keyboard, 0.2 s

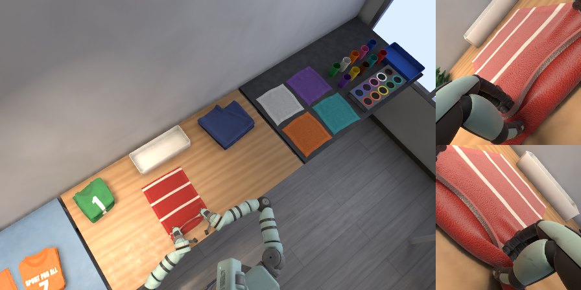R 20 1865 335, -3 100 -2, -62 0 78, 15, tips 13 26 104, 18 54 105, 4 54 105. L -128 1862 232, 2 100 2, 52 1 -85, 17, tips 13 -26 104, 18 -55 105, 4 -56 105. Base. Camera 2662, 5 92 39, 100 -5 0

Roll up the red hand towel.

R> d1 s1 z13 thumb 0 -11 1 index 0 9 1 middle 0 9 2 L> d1 f1 s2 z13 thumb 0 10 1 index 0 -8 1 middle -1 -9 1
